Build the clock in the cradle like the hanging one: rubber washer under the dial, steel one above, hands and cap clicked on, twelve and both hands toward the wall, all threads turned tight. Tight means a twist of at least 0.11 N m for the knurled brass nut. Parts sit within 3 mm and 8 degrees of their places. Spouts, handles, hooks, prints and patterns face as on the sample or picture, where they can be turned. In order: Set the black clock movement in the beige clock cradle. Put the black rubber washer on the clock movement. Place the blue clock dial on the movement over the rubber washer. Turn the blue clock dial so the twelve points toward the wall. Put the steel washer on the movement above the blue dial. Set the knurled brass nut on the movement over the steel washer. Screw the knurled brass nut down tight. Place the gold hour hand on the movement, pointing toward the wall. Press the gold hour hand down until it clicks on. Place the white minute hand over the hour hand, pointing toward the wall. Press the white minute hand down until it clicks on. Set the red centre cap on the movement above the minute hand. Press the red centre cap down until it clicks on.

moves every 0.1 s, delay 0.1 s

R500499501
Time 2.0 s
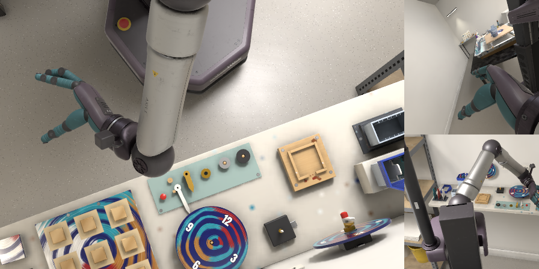C583 R431767297407535493491497600096t515488623i521606624m504606625r487607622l472604602e499688330

Rm500498500
Ri498500500m500481499r500489501l500498501
Ri496500500m500456485r500458494l502476507
Ri495500500m502446462r502437467l506446496
Rm502461457r503451448l507440468
Ri498500500m502484471l505464455
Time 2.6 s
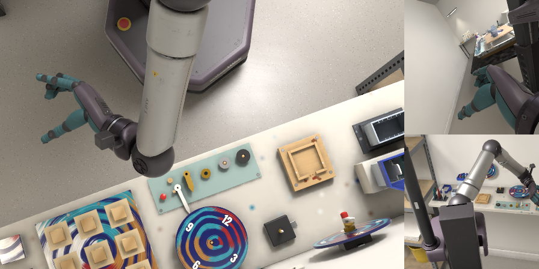C583 R431767297407535493491497600076t515488623i517605624m505552598r489548601l476560605e499688330

Rl501490466
Rm500499494l500501485
Rm500500495r500500498
Rr500501496l500501497 B504501500
Rr500501496 B515505500
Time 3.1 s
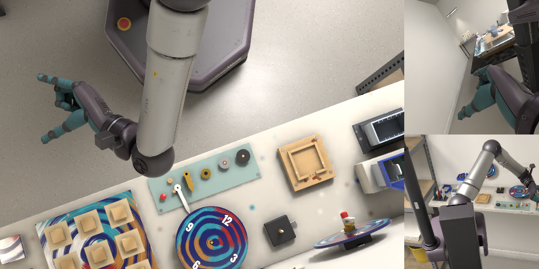C583 R431767297407535493491497600072t515488623i515606624m506544575r490539569l479539561e499688330

Rr500500498 B530509500
Rr500500499 B544514500
B553516501
B558518501
B557518500
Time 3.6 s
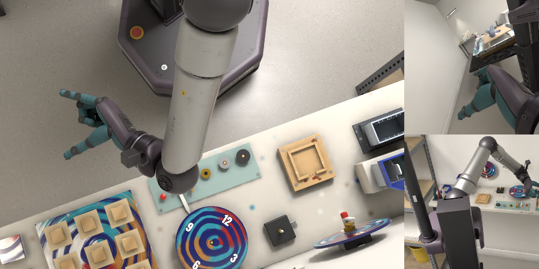C583 R448767286407535492491497600072t515488623i515606624m506544574r490540566l478539559e518688317

B552517500
B543513500
B530509501
B515505500
hold
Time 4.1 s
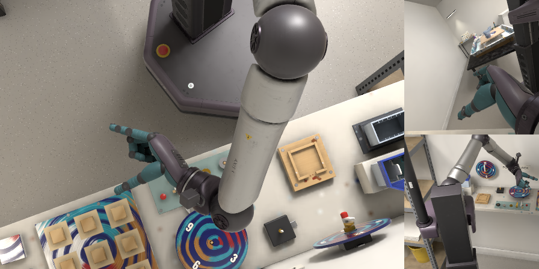C583 R468767272407535492491497600072t515488623i515606624m506544574r490540566l478539559e535688305

hold
hold
hold
hold
hold
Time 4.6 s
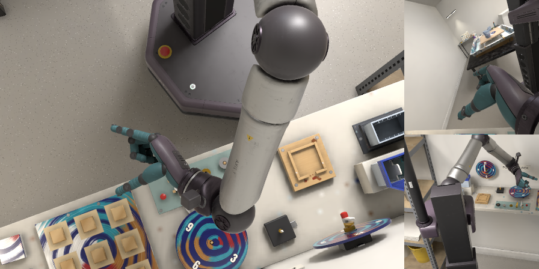C583 R467767272407535493491497600072t515488623i515606624m506544574r490540566l478539559e534688305

hold
hold
hold
R500500501499500500500
R500501501497500500500
R499503501494500501500
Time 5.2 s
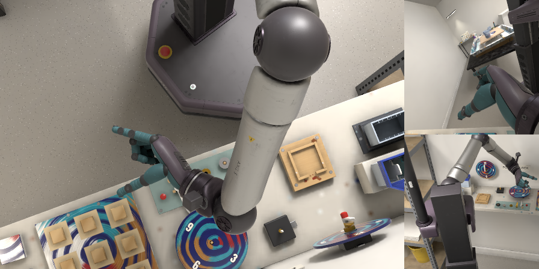C583 R467767272407535492491498600072t515488623i515606624m506544574r490540566l478539559e535688305

R499505502491500502500
R498507502488501502500
R498509502484501502500
R498510502481502502500
R498512502477502503500
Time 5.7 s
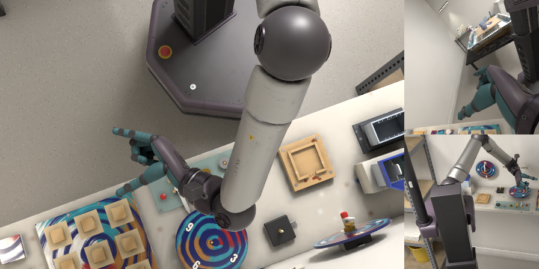C583 R466770272406530488492515599072t515488623i515606624m506544574r490540566l478539559e535687306

R498514502474504503500
R498517503471505502500
R499518504468507501500
R500520504466508501500
R502522505463510500500
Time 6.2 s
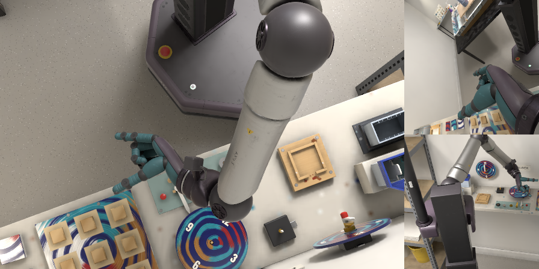C583 R466776272403521484497552585072t515488623i515606624m506544574r490540566l478539559e536686307

R503524505461512499500e499493504
R505526506459515498500e497492504
R507527507458518496500
R510528506457520494500
R512528506456523493500e500492505
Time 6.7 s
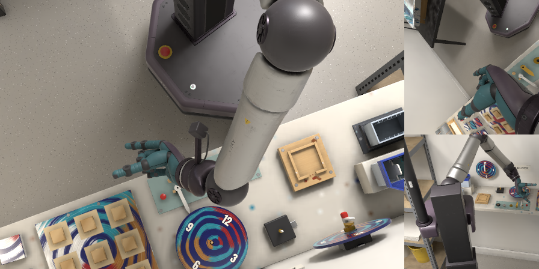C583 R468787275401516495512589543072t515488623i515606624m506544574r490540566l478539559e536683308

R515529506456526491500e500492505
R517529505456528489500e499492505
R520528504456530487500e500491505
R524527502457532485500e500491505
R527525501458534483500e500491505
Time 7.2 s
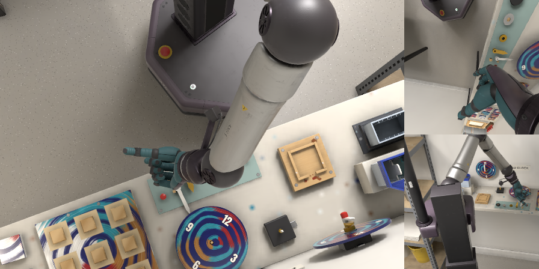C583 R475799277407533519528593477072t515488623i515606624m506544574r490540566l478539559e536680310

R529523499460536480500e500492505
R530519497462537478500e500492506
R532515495464538477500e500492506
R533511494466538476500e500492506
R533508492468537474500
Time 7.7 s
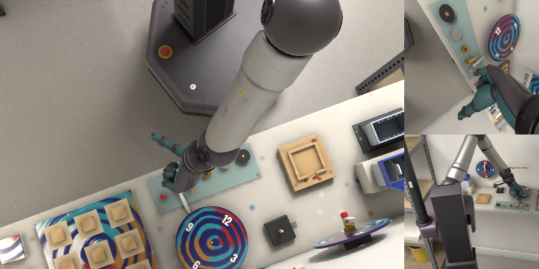C583 R488809275436570532522557421072t515488623i515606624m506544574r490540566l478539559e536677312

R533504492470536473500
R531500491472535472500e500494504
R530496491474534471500e501494504
R528492491476532471500e500494504
R527489492479530470500e499495504
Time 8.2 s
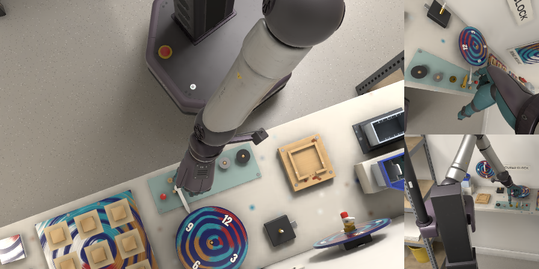C583 R503810271482596519492518402072t515488623i515606624m506544574r490540566l478539559e536674314

R525487493481527470500e498496503
R522485496482523471500e497497502
R519485499484519472500e496498501
R516484502486515475500e495498501
R513485504488511478500e495500500
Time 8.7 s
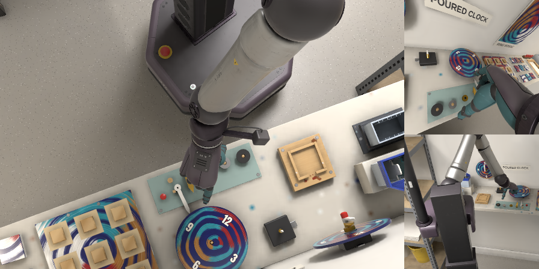C583 R513804267523597493464502407072t515488623i515606624m506544574r490540566l478539559e536673315

R511487505490508481500e495500499
R509488506492506484500e495501499
R507490506494504487500e496501499
R505491506496503490500e497500500
R504493505497502493500
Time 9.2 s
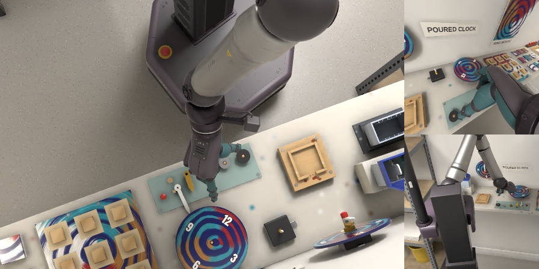C583 R518800269542589480456500410072t515488623i515606624m506544574r490540566l478539559e534673315

hold
hold
R500499501499500499500
hold
hold
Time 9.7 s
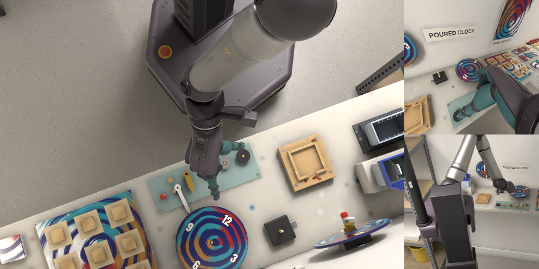C583 R518798269545587478455500410072t515488623i515606624m506544574r490540566l478539559e533673315

hold
hold
hold
R500499502
R500499503
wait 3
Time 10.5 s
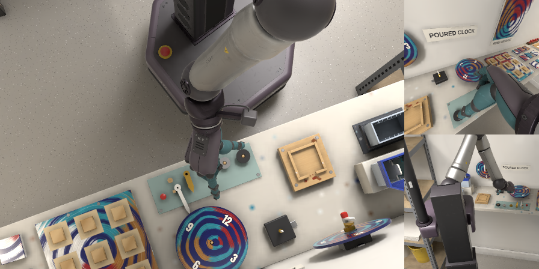C583 R518798269545587478456500410072t515488623i515606624m506544574r490540566l478539559e533673315

R499499501
hold
R500499500t500505501i500495501
R503501497500498500500t500512502i500489502
R507504491500494500500t500508501i500491501
R515510480500488501500t500505500i500494500
R522515469500482501500t500503500i500497500
R531520457500477501500t500505501i500494501
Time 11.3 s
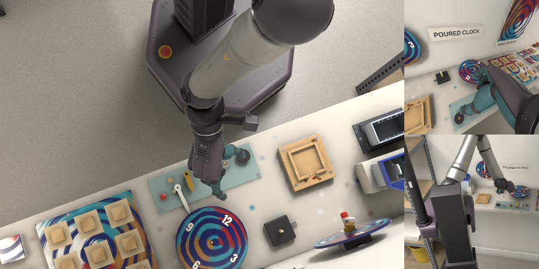C583 R522801264546587483465500406055t515499625i515593625m506544574r490540566l478539559e533676313

R537524449500472501500t501524500i501475500m500500498r500501498l501500498e500534479
R540526445500470502500t500507500i500492500m500500499r500500499l501500500
R541526444500469502500t501521498i501482498m500500498r500500498l500500498
R538524448500471502500t499487499i499516499m500500501r500500501l500500501
R533521455500475501500
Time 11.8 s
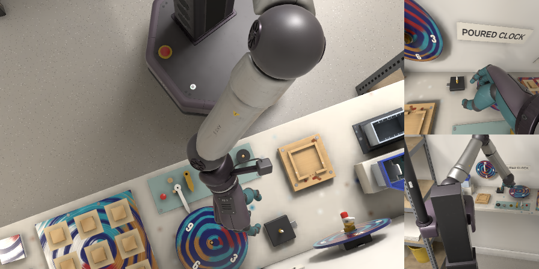C583 R537811243548588503505500400028t516517625i516576626m506544573r490540565l479539558e533691304

R524515468499482501500
R516509480499488500500
R509504490499494500500i500501500
R505502495499497500500
R503501497500498500500
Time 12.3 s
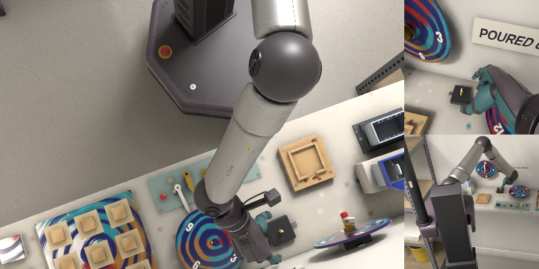C583 R544816234546588511523500403053t515501624i515593625m506544574r490540566l479539559e534700300

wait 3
R500499501
hold
hold
R502504502
R504510503499499500500
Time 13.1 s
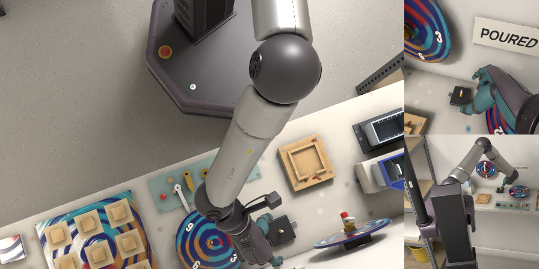C583 R544816233546588512524500403053t515501624i515593625m506544574r490540566l479539559e534702300

R508520505499498500500
R511528506499497500500
R512532507
R511530506
R507523504
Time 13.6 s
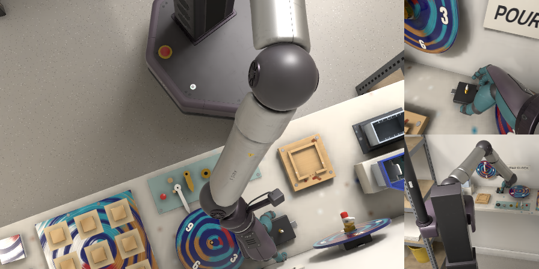C583 R548826234546588512526500404054t516499624i515593625m506544574r490540566l479539559e535709298

R504518504t499502500
R504520505
R505521506t497504501
R505522506t496505501
Rt495506501i498501500
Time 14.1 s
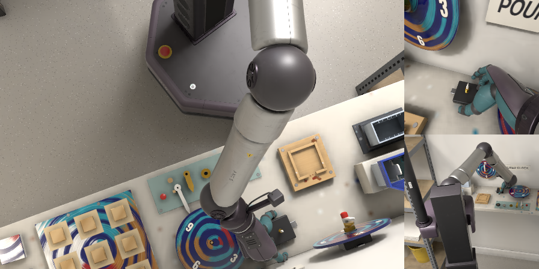C583 R548827234546588512527499404055t519498624i517591625m506544574r490540566l479539559e535711298

Rt494507501i497501500
Rt493508501
Ri496501500
R506521506500500501500t492509501
R505520507i496502500
R505517507t491510500
R504513507t496511501i499494500
R504508507t498522501i501480500m500500497r500500497l500500498
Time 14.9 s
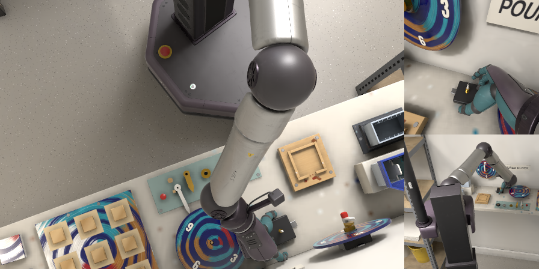C583 R548826234545588512527499404054t517499624i515593626m506544574r490540566l479539559e535710298

R503504507t499535498i502465497
R503501507500501500500t500536497i502465496m500500497r500500497l501500497
R500500506t498523496i501479496m500500497r500500497
R499501506500502500500t499517497i501484497m500500497r500500497l501501498
R498502506t498506499i500492499m500500497r500500497l500500498
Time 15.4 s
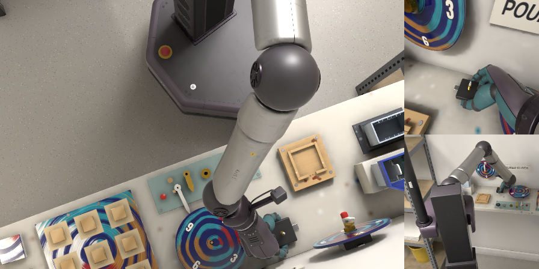C583 R549826236545589512527500404033t517514625i516579626m506544569r490540562l479539556e535708298

R498503505t498497499i499500499m500500497r500500497l500500498
R498504504r499501498l500501498
Ri500499500m500500501r499501501l500501501
Rt498499500m500500504r500500503l500500503
Rm500500504r500500504
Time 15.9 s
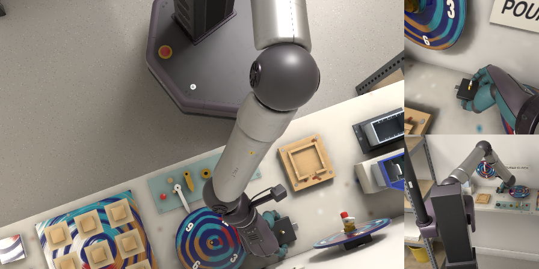C583 R549826236545588511526499403035t517512624i516581625m506544567r490541560l479541554e535708298

Rm500500503r500500503l500499502
Rm500500502
Rt498500500
Rt499500500i500499500m500500499
Rt500499500i500501500r500500499l500501499
Rt500496500i500504500
Rt500494500i500506500
Rt498489500i499511500m500500502r500500502l500500501
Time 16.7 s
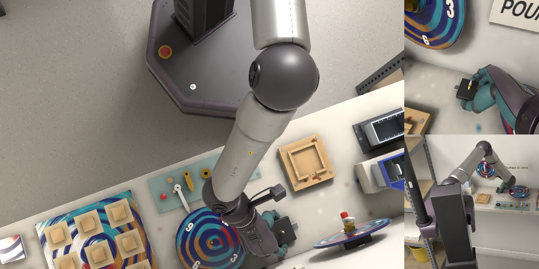C583 R548826236545588511526499403037t519511624i517582625m506544570r490541562l478540556e535708298

Rt496489500i498513500m500500503l501499503
Rt495491500i497511499m500500503r500500502
Rt495493500i498506499m500500502r500500502
Rt494495499
Rt496509500i500491501
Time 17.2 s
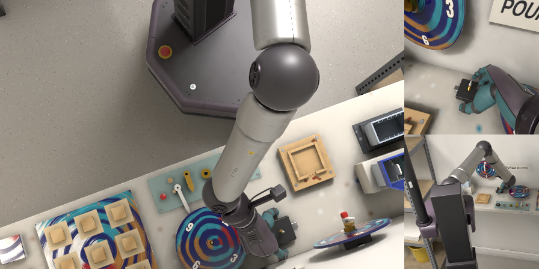C583 R548826236545588512525500403053t518501625i514595625m506544574r490540565l479539559e535708298

Rt498530498i502471500m500500497r500500498l500500498
Rt501550490i505450492r500500497
Rt502547487i505452486m500500497r500500497l501500497
Rt501538488i503461488m500500497r500500497
Rt500532491i502468491m500500497r500500497l501501498
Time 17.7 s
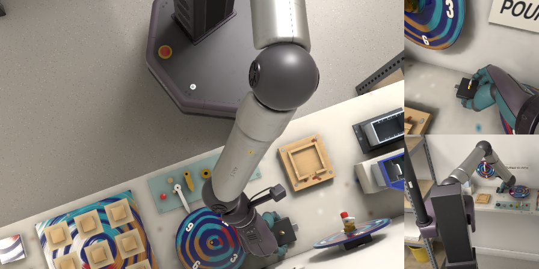C583 R548826236546588511526499403031t518516625i515581626m506544570r490540563l479539556e535708298

Rt500524494i503477495m500500497r500500497l500500498
Rt498515497i501486498m500500497r500500497l500500498
Rt497505499i500494500m500500497l500500498
Rt497499500i500501500m500500497r500501497l500501498
Rt497500500m500501500r500502500l500501500
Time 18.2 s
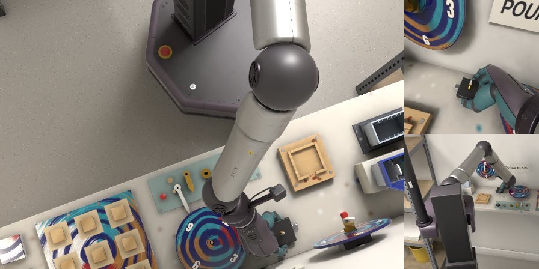C583 R548826236546588511526499403033t518515624i515582625m506544565r490540559l479540553e535708298

Rt498500500m500500501r500501501
Rt500501500i500498500r500499501l500499501
Rt500498500i500501500
Rt500496500i500503500
Rt498487500i499510500m500500502r500500502l500500501
Rt497479499i499518499m500500505r500499503l501500504
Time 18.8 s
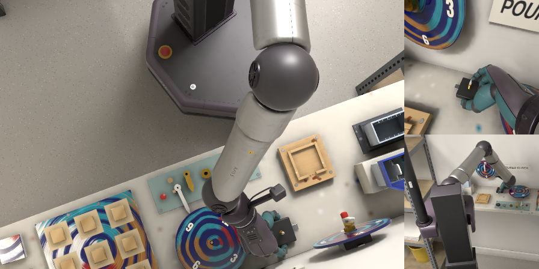C583 R548826236545588511526499403038t519511624i516585625m506544566r490540559l478540554e535708298

Rt496479499i499520499m500500506r500498503
Rt494483498i499513498m500500505r500500502l500500504
Rt493490498i499497500m500500503r500500502l500500502
R499501502t494496499i500492502m500500502
Rt498525503i501475504m501500500r500501502
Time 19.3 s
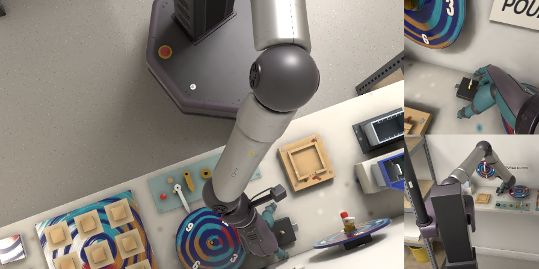C583 R548827236545588512525500403069t515488623i515601624m506544573r491539563l479539559e535708298

Rt502554498i503450498m500500497r499501499l500500498
Rt505574484i506432483r500500497
Ri505449481m500500497r500500497l501500497
Rt505565468i509440465m500500497r500500497l501501498
Rt504559474i508444472m500500497r500500497l501501498
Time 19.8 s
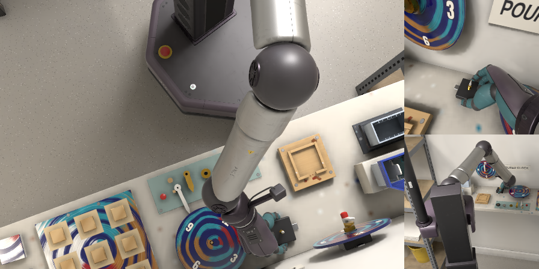C583 R548826236546588511526499403031t518516626i516580627m506544569r490540561l479540556e535708299

Rt502550482i506449480m500500497l500500498
Rt499535489i506452487m500500497r500501497l500500498
Rt497526493i504459492m500500497l500500498
Rt496520496i503467496m500500497r500501497l500501498
Rt497513498i503480499
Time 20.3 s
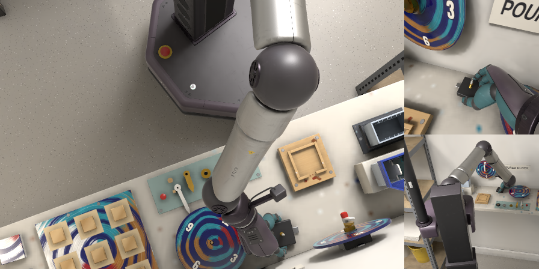C583 R549826236546588511526499403030t517518626i513582626m506544564r490541557l479541552e535708298

R498504505t499506499i501495500m500500501r500500501l500500501
R498504506t500502499i500503499m500500502
R498503507t500499499i499505499
R497502507t500497500i499506500
R497501507t498478498i500517499m500500504r500500502l501499502
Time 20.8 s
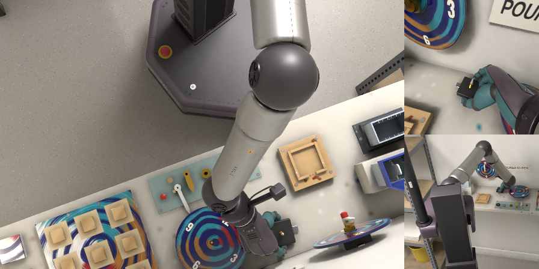C583 R548826237545588511526499403034t519517625i514587625m506544566r491541558l478541553e535708299

R497500507t497464495i501524496m500500506r499501504l500499504
R497499507t496462492i502522494m500500506r499500504l500499504
R497498507t496474491i502505499m500500504r500500504l500499504
R497496506t499499500i501497502m500500503r500500503l500500502
R498497505t500509503i500495502r500500502l501500502
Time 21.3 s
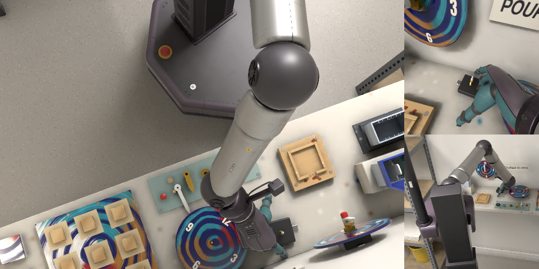C583 R547826239545588512525500403085t515476618i516609622m506543573r490541564l478539559e534706299

Rt500511505r500500502
Rt500506502
Ri500502499
hold
hold
hold
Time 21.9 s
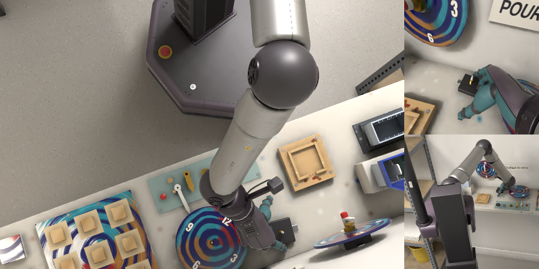C583 R547826240545588512525500403071t515487623i516602625m506543574r490541565l479539560e534706299

R500499501t500511502i499491501
Ri499488501
R501498500t500509501
R501498499t500506500
R501498498t500505500i500502499
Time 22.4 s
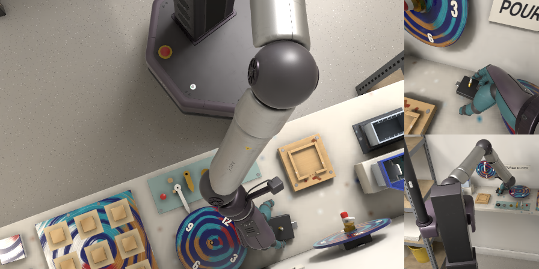C583 R547826240545588512525500403053t515499624i515589626m506543574r490541565l479539560e534706299

R501498498500501500500t500507501i501497500
R501499497t501527499i502475498m500500498r500500498l500500498
R502499497500502500500t500510500i500493500m500500499r500499500l500500499
R502499496500503500500t500493499i500509499m500500501r500500501l500500501
R502499496500503500500t500489499i500513499l500500501
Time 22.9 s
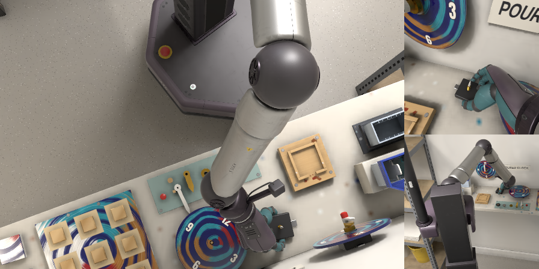C583 R547825238545588511524500403035t515512625i515582626m506543573r490540565l479539559e535706299

R502498496500503500500i500508499r500500501
R502499496t500497500i500502500
R501501498500502500500i500499500
R501503499t500501500
R500504500
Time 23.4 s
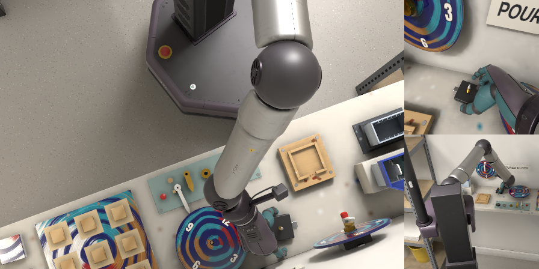C583 R548825236546588510521500402050t515503624i515591625m506543574r490540566l479539560e535706299

R500504501
hold
hold
hold
R500500503
R500498504t498501500
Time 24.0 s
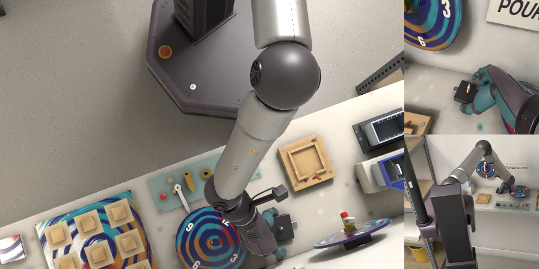C583 R548826236546588510520500402049t516503624i516591625m506543574r490540566l479539560e535707299

R500496505499501500500i499499501
R499494506
R499494505
R499494504t500499500
Rt501499500
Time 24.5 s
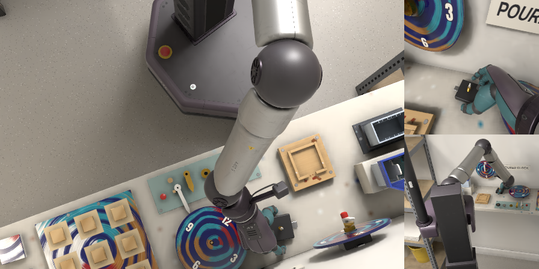C583 R548825238546588509519500402048t514504624i515590626m506543574r490540566l479539560e535705299

R500497502
R500498502
R500498502i500500499
hold
hold
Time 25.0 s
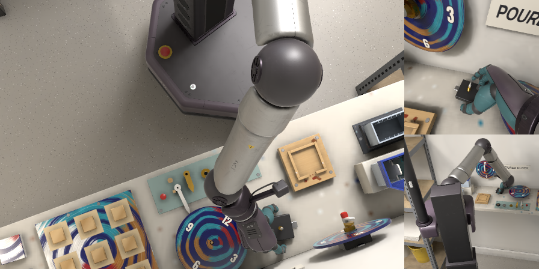C583 R548824238546588509519500402049t515503624i515590625m506543574r490540566l479539560e535704299

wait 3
Rt500506500i500494500
hold
Rt500506500i500494500
Rt500505500i500494500
Rt500505500i500494500
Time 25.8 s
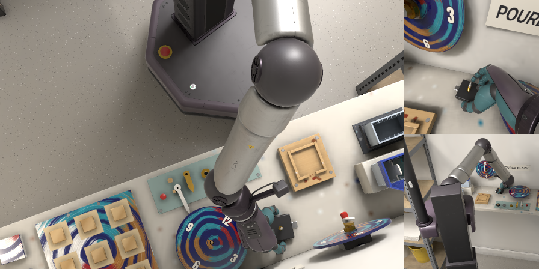C583 R548824238546588509519500402038t515510624i515582625m506543574r490540566l479539560e535704299

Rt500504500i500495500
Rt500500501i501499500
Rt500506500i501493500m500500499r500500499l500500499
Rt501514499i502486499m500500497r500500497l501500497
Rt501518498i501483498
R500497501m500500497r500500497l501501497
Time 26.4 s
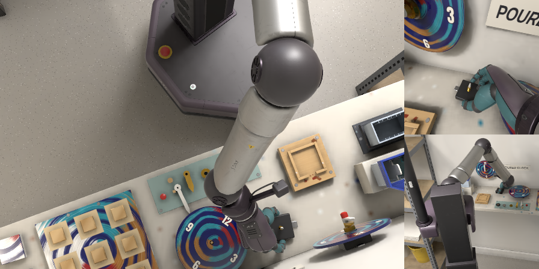C583 R548824238546588509519500402034t515512625i515578625m506544572r490540564l479539557e535704299

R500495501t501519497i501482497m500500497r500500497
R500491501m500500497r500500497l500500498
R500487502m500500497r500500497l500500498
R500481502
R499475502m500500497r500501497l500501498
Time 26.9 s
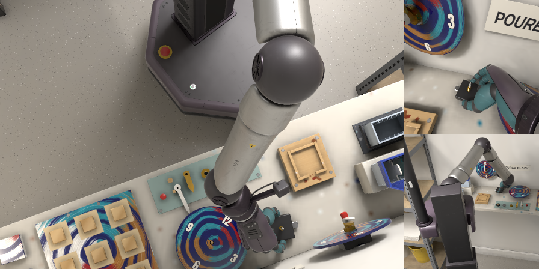C583 R548821238546588509519500402033t515513624i514578625m506544568r490540560l479540554e536701300

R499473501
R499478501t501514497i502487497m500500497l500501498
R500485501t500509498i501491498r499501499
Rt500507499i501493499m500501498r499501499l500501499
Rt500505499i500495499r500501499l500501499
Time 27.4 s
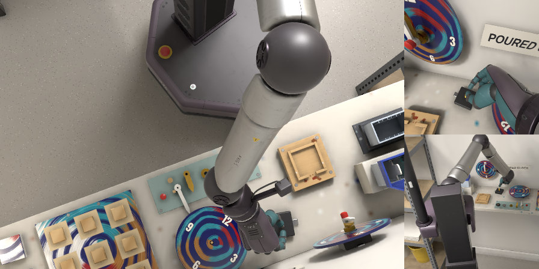C583 R548813238546589509519499402000t516537621i517554621m506544564r490541557l478541552e536695302

Rt500505499i500495499m500501499r500501499
Rt499495504i498507504m500499511r500498510l501497508
Rt499477504i498525504r500498510
Rt499466503i498536503
Rt500471501i500529501
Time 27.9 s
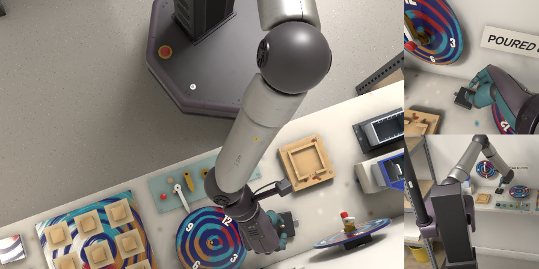C583 R548813238546588509519500402026t515519625i515576626m506543573r490540566l479539559e536695303

Ri500515500
hold
hold
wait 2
R500503502500500499500
R499507502501500497500
